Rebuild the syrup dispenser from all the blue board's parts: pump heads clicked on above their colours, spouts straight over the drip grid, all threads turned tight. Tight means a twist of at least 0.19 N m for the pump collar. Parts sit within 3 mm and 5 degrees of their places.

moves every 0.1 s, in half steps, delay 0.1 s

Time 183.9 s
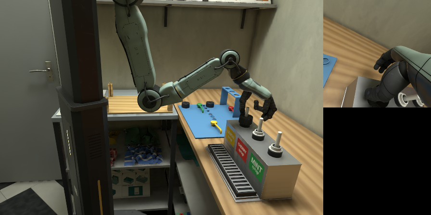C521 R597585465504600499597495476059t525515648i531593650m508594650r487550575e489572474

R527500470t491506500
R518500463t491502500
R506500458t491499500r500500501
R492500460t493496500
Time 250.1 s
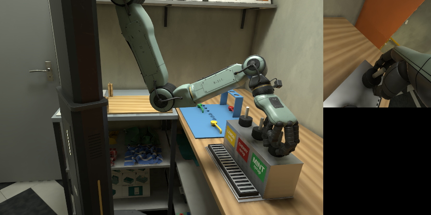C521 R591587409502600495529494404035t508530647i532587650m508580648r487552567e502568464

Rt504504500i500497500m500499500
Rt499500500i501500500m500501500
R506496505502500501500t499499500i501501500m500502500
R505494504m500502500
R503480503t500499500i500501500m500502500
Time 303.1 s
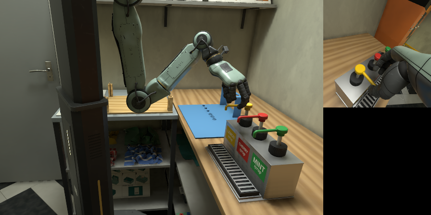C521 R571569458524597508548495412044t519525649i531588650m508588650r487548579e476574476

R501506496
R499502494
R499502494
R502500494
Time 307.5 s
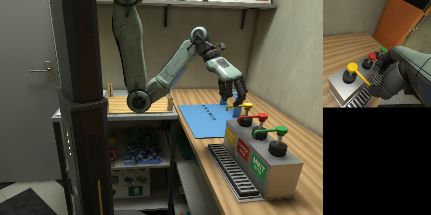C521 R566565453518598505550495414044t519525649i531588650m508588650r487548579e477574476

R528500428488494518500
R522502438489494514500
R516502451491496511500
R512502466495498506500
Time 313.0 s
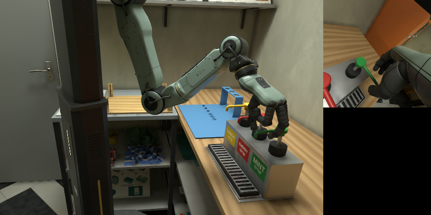C521 R575571406503600495555494417044t519525649i531588650m508588650r487548579e495570462

R477504509
R495514503
R500510503
R499504504
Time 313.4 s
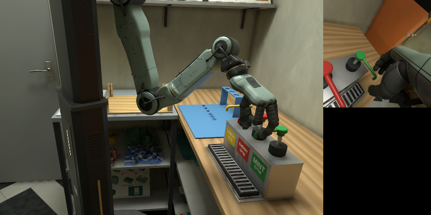C521 R571572408503600495555494417044t519525649i531588650m508588650r487548579e490571464

hold
R500500500
hold
R501500498
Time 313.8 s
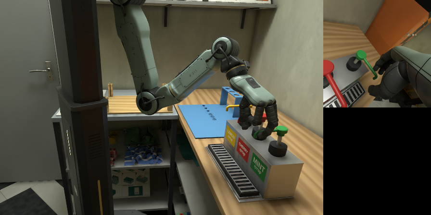C521 R571572409503600495555494417044t519525649i531588650m508588650r487548579e490571464

hold
hold
R498496499
R500494497
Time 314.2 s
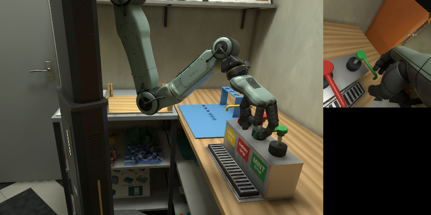C521 R571572408503600495555494417044t519525649i531588650m508588650r487548579e490571464

R501500498
R500504503
R498504506
R498500506
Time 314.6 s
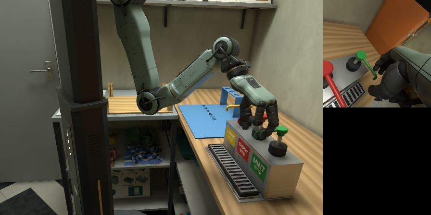C521 R571572409503600495555494417044t519525649i531588650m508588650r487548579e490571464

R499500502
R501500498
hold
hold
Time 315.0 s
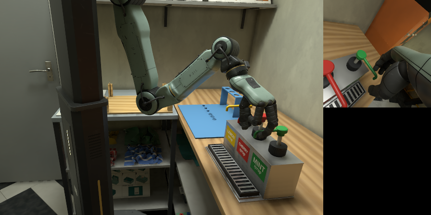C521 R571572409503600495555494417044t519525649i531588650m508588650r487548579e489571464

hold
R500476500t500498500i500501500m500502500
R499454504t500497500i500503500m500503500
R499442523497500497500t500497500
R500440547492500494500
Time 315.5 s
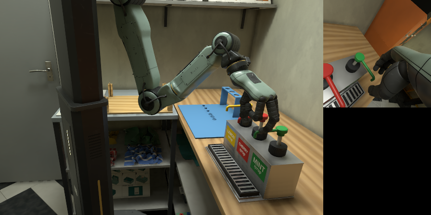C521 R571567409503600495555494417046t519524649i531589650m508589650r487548579e493571463

R502438567486500491500
R502442577483500489500
R502450574485500490500
R502458564488500493500
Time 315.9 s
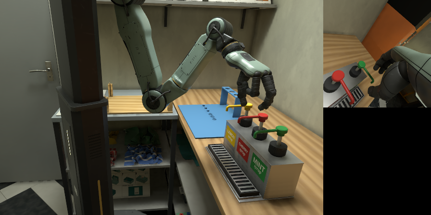C521 R571554422510598485554482418050t519522649i531591650m508591650r487548579e495570468

R502468548493500496500
R502480535497500497500
R502490520498500499500
R501496506
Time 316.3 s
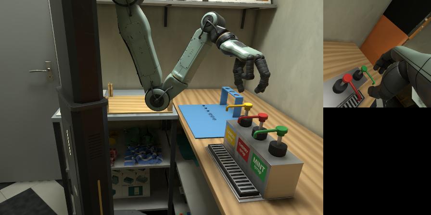C521 R572546433514597478553474419050t519522649i531591650m508591650r487548579e496570472

hold
hold
hold
hold
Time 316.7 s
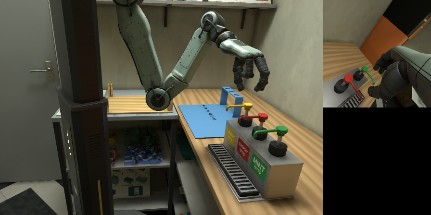C521 R572546433514596478553474419050t519522649i531591650m508591650r487548579e497570473

hold
hold
hold
hold
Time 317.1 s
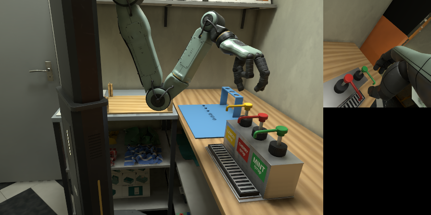C521 R572546434514597478553474419050t519522649i531591650m508591650r487548579e497570473

hold
hold
hold
hold
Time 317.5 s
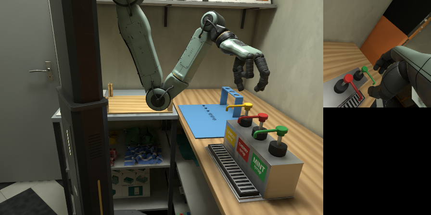C521 R572546433514597478553474419050t519522649i531591650m508591650r487548579e497570473

done
